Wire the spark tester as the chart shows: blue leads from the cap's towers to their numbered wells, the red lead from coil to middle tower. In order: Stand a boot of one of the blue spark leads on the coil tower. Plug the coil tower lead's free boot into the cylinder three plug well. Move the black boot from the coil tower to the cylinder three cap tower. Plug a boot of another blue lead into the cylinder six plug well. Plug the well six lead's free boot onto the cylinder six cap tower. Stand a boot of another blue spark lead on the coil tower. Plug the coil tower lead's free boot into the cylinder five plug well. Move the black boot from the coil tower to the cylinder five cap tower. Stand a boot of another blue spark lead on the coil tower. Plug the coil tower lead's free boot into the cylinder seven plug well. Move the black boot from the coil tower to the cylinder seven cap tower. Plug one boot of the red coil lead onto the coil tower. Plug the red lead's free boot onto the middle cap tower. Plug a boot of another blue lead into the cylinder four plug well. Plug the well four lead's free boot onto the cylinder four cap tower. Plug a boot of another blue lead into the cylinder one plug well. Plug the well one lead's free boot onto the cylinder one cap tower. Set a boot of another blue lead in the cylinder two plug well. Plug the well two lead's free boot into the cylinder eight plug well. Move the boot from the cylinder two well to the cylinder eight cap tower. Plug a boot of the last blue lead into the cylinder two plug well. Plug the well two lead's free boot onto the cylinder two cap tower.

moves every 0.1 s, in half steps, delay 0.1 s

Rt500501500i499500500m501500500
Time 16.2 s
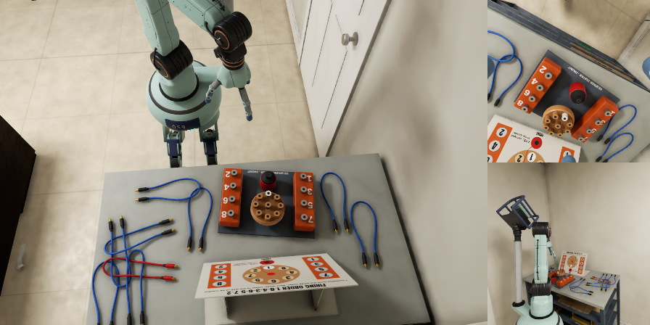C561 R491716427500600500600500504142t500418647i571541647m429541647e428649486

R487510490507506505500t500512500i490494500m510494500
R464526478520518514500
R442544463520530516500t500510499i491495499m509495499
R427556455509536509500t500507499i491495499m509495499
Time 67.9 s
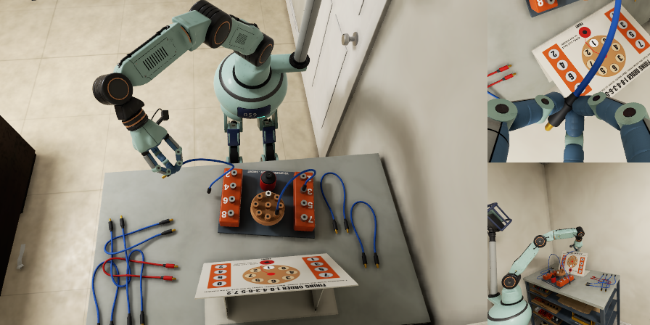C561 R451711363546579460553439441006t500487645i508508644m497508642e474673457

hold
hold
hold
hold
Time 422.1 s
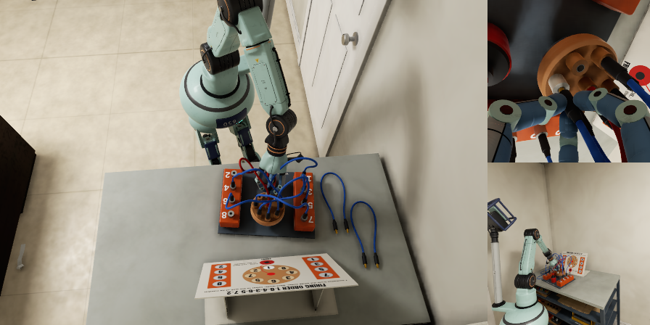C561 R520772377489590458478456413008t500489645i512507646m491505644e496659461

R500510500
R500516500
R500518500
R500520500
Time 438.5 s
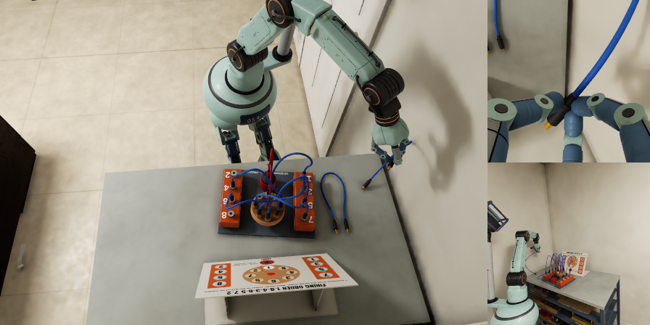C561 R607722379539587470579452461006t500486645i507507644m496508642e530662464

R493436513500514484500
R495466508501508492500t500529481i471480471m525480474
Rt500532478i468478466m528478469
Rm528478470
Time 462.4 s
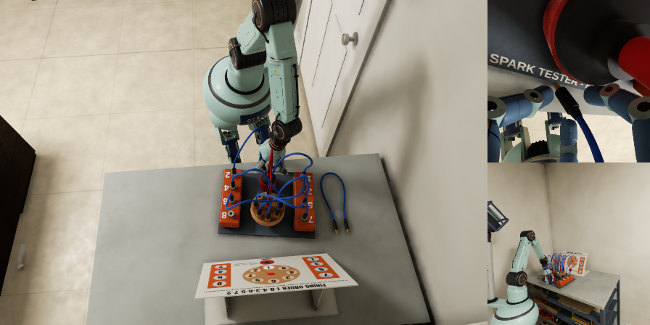C561 R518796413477597499404477517034t500475647i521512647m478512647e519662458

R492502501497500488500t500510500i491495500m509495500
R498502500498500496500t500507497i492495496m509495496
Rt500517490i479488485m521488485
R500502500t500528478i466480465m534480464
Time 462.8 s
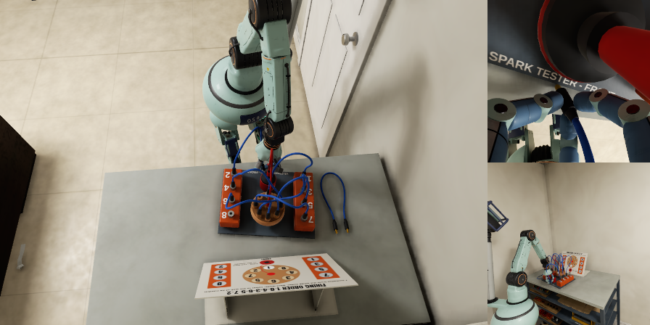C561 R517797413485599498402485516011t500486644i511506644m489506644e516661459

Rt500529478i466481465m534480464
Rt500527480i467482468m533481467
hold
hold
R500486500502496502500
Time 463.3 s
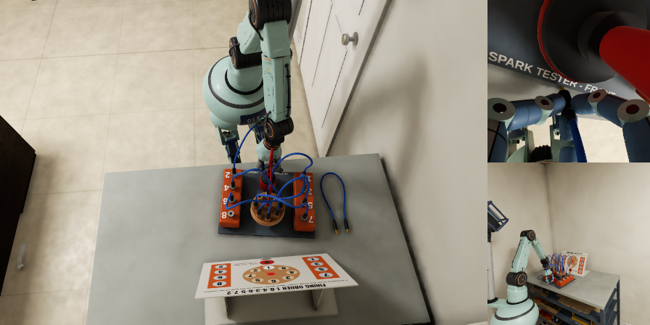C561 R516797413485599498402485516007t500488642i510505642m490505642e516661459

R498472500506488505500
R498460500509470511500
R496452500514452516500
R494448501520438518500
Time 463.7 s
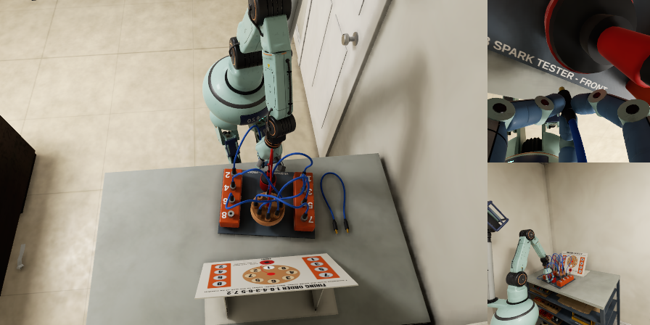C561 R516791413481598499402481504007t500488642i510505642m490505642e516660462

R488448501526430519500
R480452502529426513500
R472456501530424505500
R466460502530426499500
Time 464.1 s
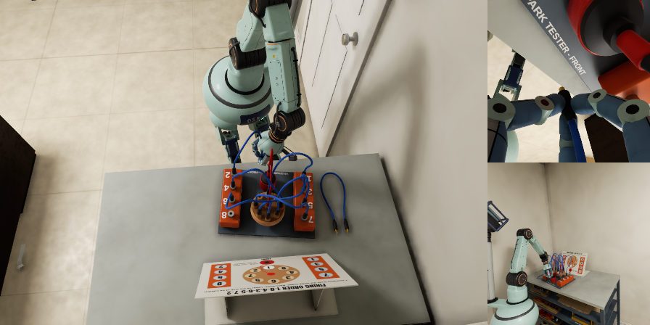C561 R513780413468595503416474452007t500488642i510505642m490505642e516657467

R462464502529426495500
R452468499529426491500
R442472494527426489500
R431480485524428484500
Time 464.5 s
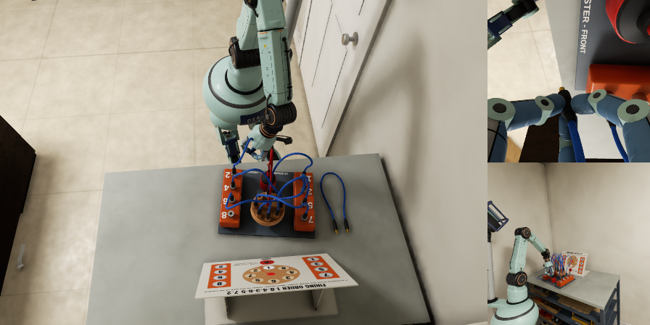C561 R504772414469595506456491411007t500488642i510505642m490505642e512654473

R422486480522426480500
R418490475516428478500
R419492467513430475500
R433496451506438477500
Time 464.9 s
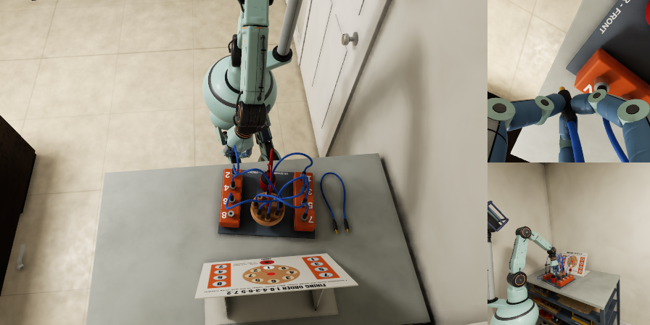C561 R488768409480598507509509401007t500488642i510505642m490505642e506654473

R445498430500444478500
R459500411496450479500
R470504398494456481500m534482467
R475506395490460483500
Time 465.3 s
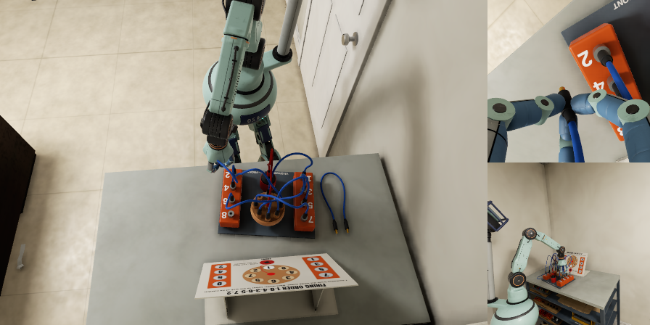C561 R477768397494600504546506412007t500488642i510505642m490505642e499658462

R477504391488460481500
R489504394486460482500
R505508398484462484500
R525508412483466486500
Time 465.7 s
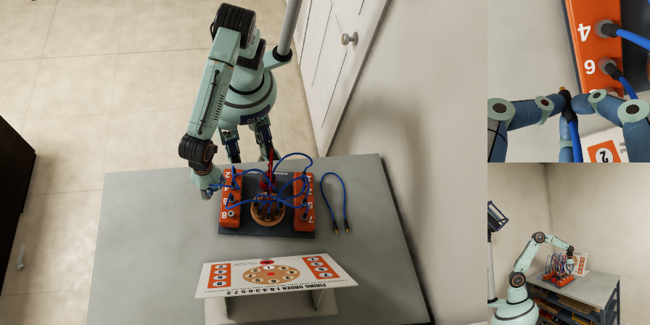C561 R472769371510599497573491433007t500488642i510505642m490505642e492669447

R543508434485470486500
R551510469487478491500
R548510499489484493500t500528479i466481467m534480466
R543508517490490495500
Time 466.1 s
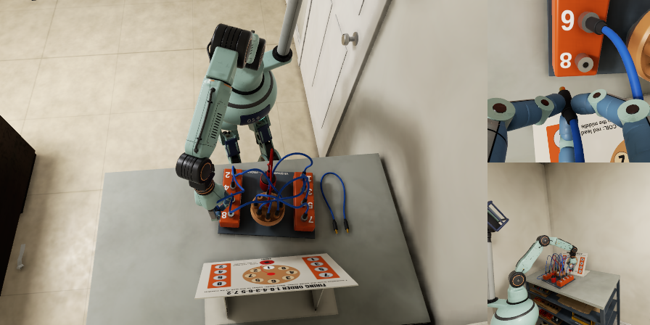C561 R480771357521597490585477452007t500488642i510505642m490506642e491676439

R534508522494494497500
R519506514
hold
hold
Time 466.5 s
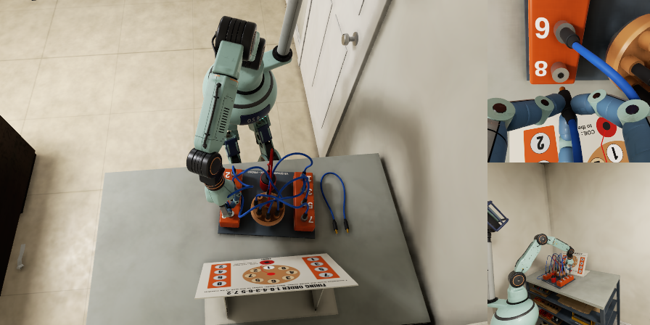C561 R487772360524596487587473458007t500488642i509505642m490505642e493672442

hold
hold
R504508502502500502500
R506514505504500504500
R505520507504500504500
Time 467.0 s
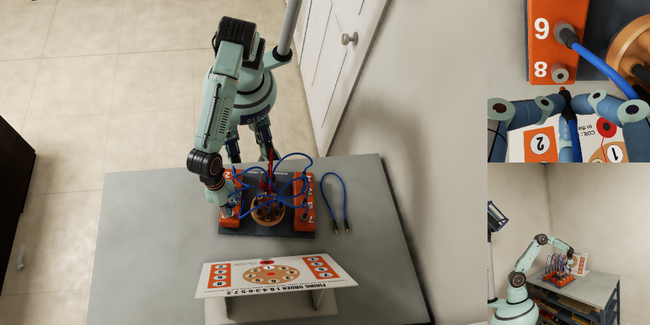C561 R487773360523596488587474458007t500488642i509505642m490505642e493673442

R503524506502500504500
R502518502
R502512498
R500508496
